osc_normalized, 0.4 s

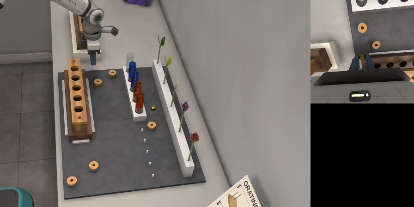R 583 297 98, 0 0 -100, 0 -100 0, 19. Base. Camera 481 -999 1154, 21 68 -70, 98 -20 9

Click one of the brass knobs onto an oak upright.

[-0.272, -0.054, 0.245, 0.000, 0.000, 0.000, 0.99, 0.000, 0.000, 0.000]
